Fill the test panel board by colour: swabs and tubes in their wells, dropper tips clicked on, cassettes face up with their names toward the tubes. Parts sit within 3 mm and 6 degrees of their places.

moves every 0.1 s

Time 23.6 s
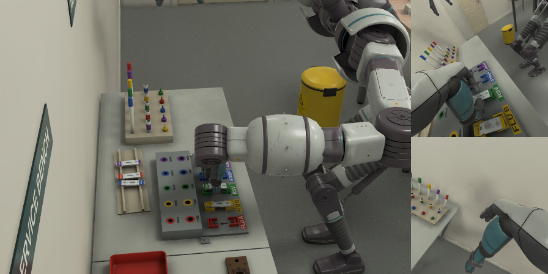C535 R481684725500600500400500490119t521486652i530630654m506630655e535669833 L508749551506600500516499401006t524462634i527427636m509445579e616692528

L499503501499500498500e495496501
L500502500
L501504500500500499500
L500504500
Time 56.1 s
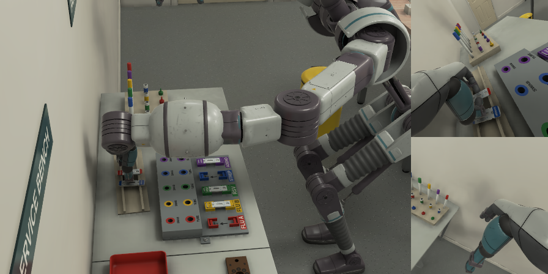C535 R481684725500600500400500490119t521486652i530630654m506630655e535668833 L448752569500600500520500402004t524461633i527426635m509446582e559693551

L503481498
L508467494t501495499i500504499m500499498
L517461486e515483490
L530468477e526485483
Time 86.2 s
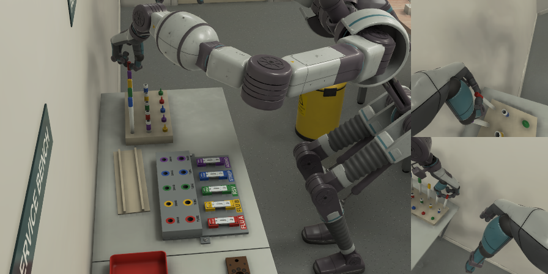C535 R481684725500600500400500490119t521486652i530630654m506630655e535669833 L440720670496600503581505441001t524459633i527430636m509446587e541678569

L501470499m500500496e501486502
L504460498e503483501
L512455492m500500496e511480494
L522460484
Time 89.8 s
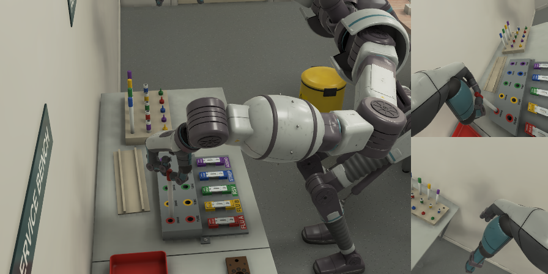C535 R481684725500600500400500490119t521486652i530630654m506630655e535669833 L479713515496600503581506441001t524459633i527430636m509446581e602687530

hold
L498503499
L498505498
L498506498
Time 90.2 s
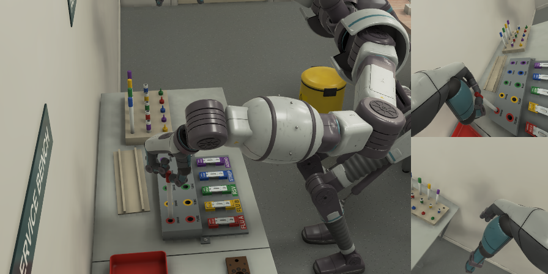C535 R481684725500600500400500490119t521486652i530630654m506630655e535669833 L479714515496600503581505441001t524459633i527430636m509446581e601688531

L499505499
L500506500
L500509500
L500512500
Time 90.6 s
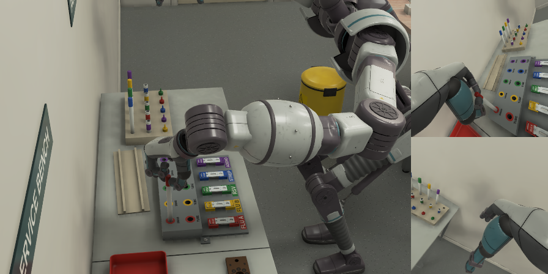C535 R481684725500600500400500490119t521486652i530630654m506630655e535669833 L478717515496600503581505441001t524459633i527430636m509446581e601688530

L500514500
L500513500
L500510500
L501506500
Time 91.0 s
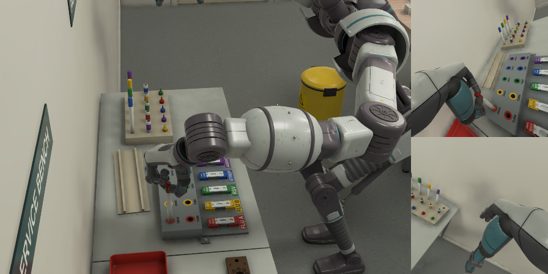C535 R481684725500600500400500490119t521486652i530630654m506630655e535669833 L478722515496600503581505441001t524459633i527430636m509446581e602690530

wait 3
Lt501497499m500499500
Lt501498500i500503499m500499501
Lm500500502
Li500502499m500501503
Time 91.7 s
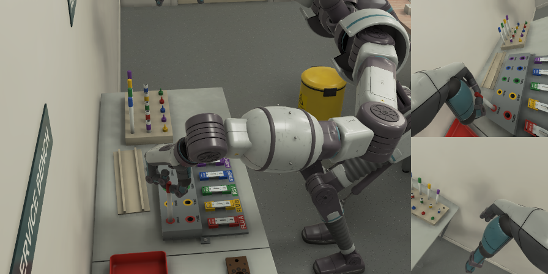C535 R481684725500600500400500490119t521486652i530630654m506630655e535669833 L479722515496600503581506441001t524460633i527430636m509445583e603690530

Lm500501504
Lm500500504
Lt500499500i500501500m500500502
Lm500500499
Lt500501500i500499500m500500497
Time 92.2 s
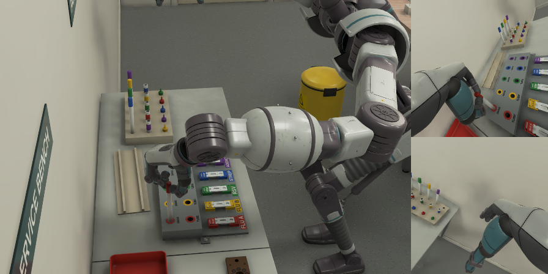C535 R481684725500600500400500490119t521486652i530630654m506630655e535669833 L479722515496600503581505441002t524460633i527430636m509446586e603690530

hold
Lt500501500i500499500m500500499
Lt500501500i500499500
Lt500503500i499497500
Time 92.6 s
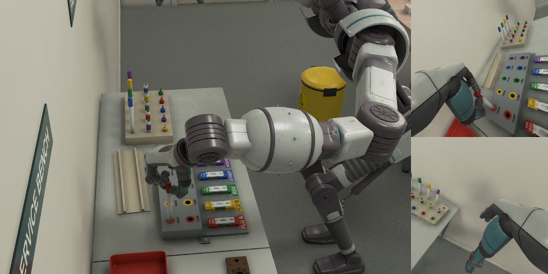C535 R481684725500600500400500490119t521486652i530630654m506630655e535669833 L479722515496600503581505441004t524461634i527428636m509446584e603690530

Lt500506500i499492500m500500503
Lt500509500i499489499m500500506
Lt500505500m500500506
Lt500501500m499500505
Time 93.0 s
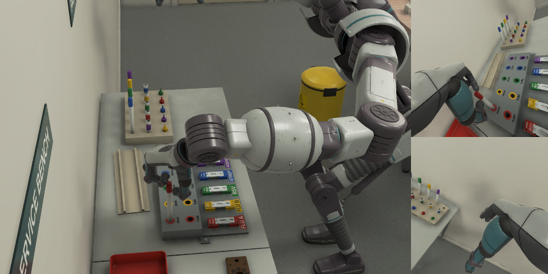C535 R481684725500600500400500490119t521486652i530630654m506630655e535669833 L479722515496600503581505441017t524469633i526417635m509446590e603690530

Lt500498500
L500498500m500500502
L500488500
L499477502
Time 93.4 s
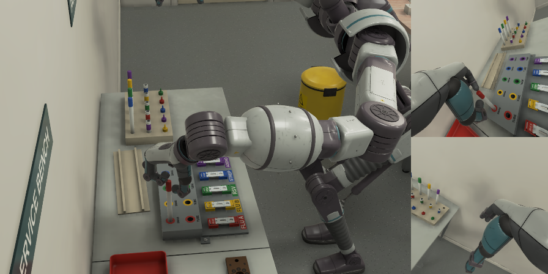C535 R481684725500600500400500490119t521486652i530630654m506630655e535669833 L479719515496600503581505441016t524467633i526417635m509446593e602690530

L495469514
L491468529e495490501
L487477543e496492500
L484489551e496496501
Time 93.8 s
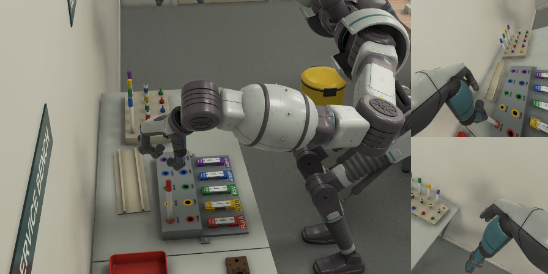C535 R481684725500600500400500490119t521486652i530630654m506630655e535669833 L475708528496600503581505441016t524467633i526417635m509446593e601686531

L483499554e495500501
L483500555e494499501
L484500555e492498502
L484500555e489498503
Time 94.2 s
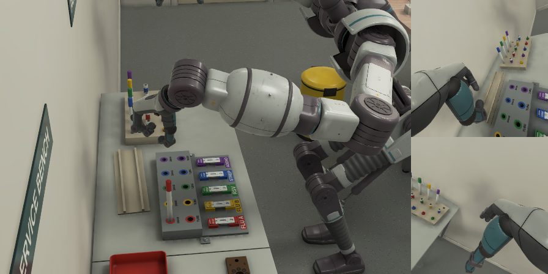C535 R481684725500600500400500490119t521486652i530630654m506630655e535669833 L469708551496600503581505442016t524467633i526417635m509446593e598686532

L483500555e486498504
L483500555e483497505
L483500554e481496506
L484500555e479496507
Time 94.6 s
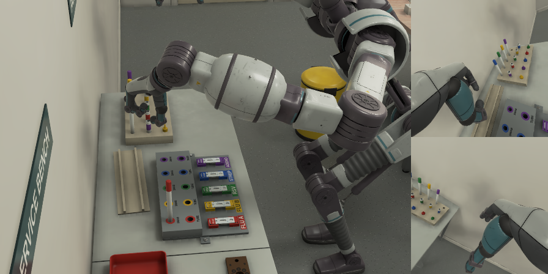C535 R481684725500600500400500490119t521486652i530630654m506630655e535669833 L462709573496600503581505441016t524467633i526417635m509446593e591685534

L484500554e479495509
L484500555e477495509
L483500555e475494511
L483501555e473495512
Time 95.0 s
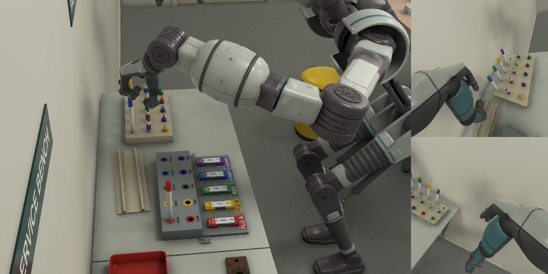C535 R481684725500600500400500490119t521486652i530630654m506630655e535669833 L456708596496600503581505441016t524467633i526417635m509446593e581682538

L484501555e472493514
L484502554e471494515
L484502555e470494517
L483503555e469493519
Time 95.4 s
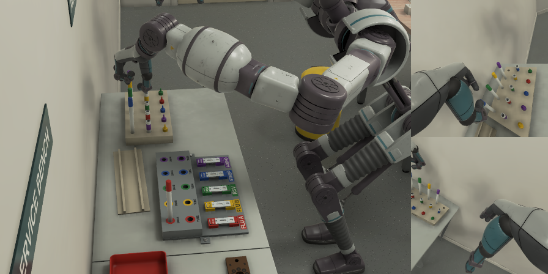C535 R481684725500600500400500490119t521486652i530630654m506630655e535669833 L450709619496600503581505441016t524467633i526417635m509446593e569680545

L483506555e469495520
L484507552e470495521
L487507543
L491504531
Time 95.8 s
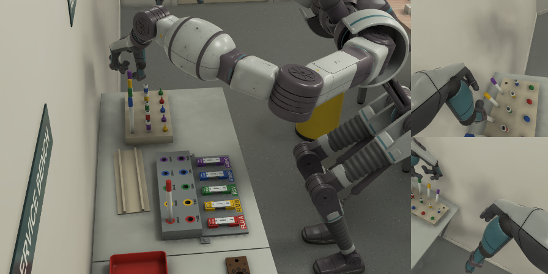C535 R481684725500600500400500490119t521486652i530630654m506630655e535669833 L444712639496600503581505441016t524467633i526417635m509446593e557677553

L496502517
hold
hold
L500500499
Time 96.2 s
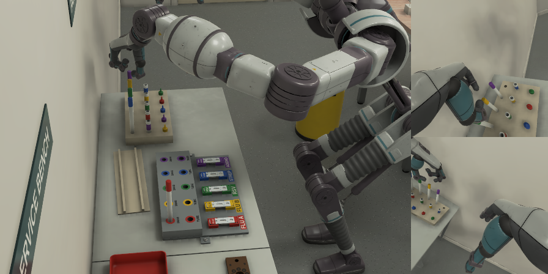C535 R481684725500600500400500490119t521486652i530630654m506630655e535669833 L444712642496600503581505441016t524467633i526417635m509446593e555677555

L500501500t500499500i500501500
L500505500t500495500i500505501
L500511500
L500518499i501505500
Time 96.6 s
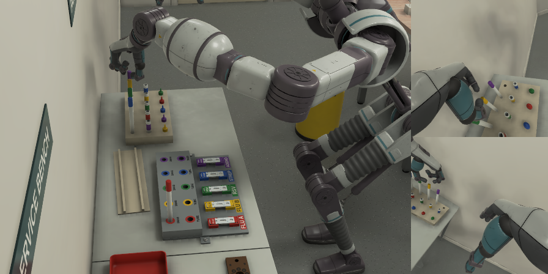C535 R481684725500600500400500490119t521486652i530630654m506630655e535669833 L443715642496600503581505441009t524463634i526421636m509446593e555678555

L500521499i501506500
L500519500t500499500i501506500e500505499
L500513501t500498500i500505500e501502499
L500507500t500497500i500506500
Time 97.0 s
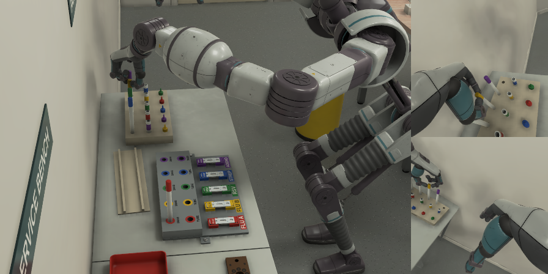C535 R481684725500600500400500490119t521486652i530630654m506630655e535669833 L443722642496600503581505441004t524461634i527428636m509446593e555681554

Lt500496500i501506500
Lt500500499i500501499
L500501500t500498498i500501498m500500499
Lt501497498i501503498m500500496
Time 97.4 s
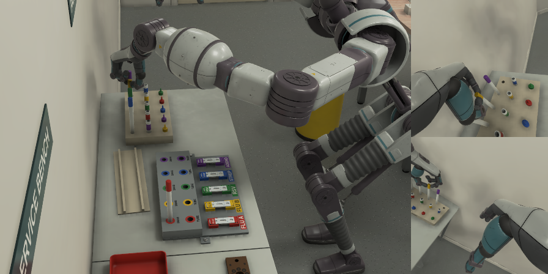C535 R481684725500600500400500490119t521486652i530630654m506630655e535669833 L443722642496600503581505441002t524460633i527430635m509446592e555681554

hold
L500499500t501496499m500500496
L500492500t500496499i500503499m500500496
L500482500m500500496
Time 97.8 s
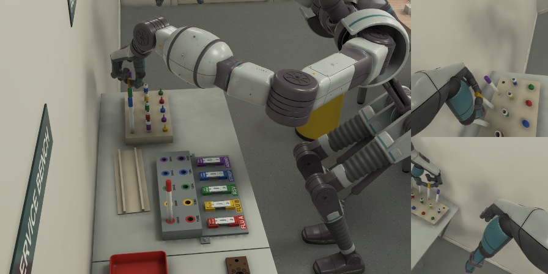C535 R481684725500600500400500490119t521486652i530630654m506630655e535669833 L443720642496600504581506441001t524460633i527430636m509446586e555681554

L501468500m500500496
L505458499e502482502
L515454493i501504498m500499497e510481496
L527461485e520486488
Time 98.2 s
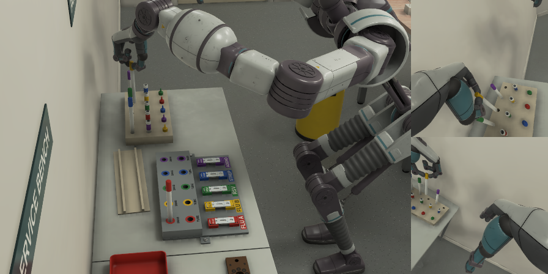C535 R481684725500600500400500490119t521486652i530630654m506630655e535669833 L447704640496600503581506441001t524460633i527430636m509445582e557675554

L533477471e532494479
L532491458
L526500448
L519501443
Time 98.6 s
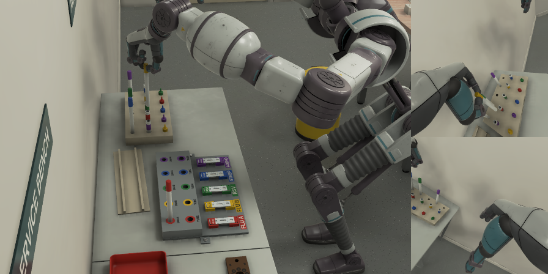C535 R481684725500600500400500490119t521486652i530630654m506630655e535669833 L459700622495600503581506441002t524460633i527430635m509445581e571676544

L513501441e531507483
L511501442
L511500442
L511502442
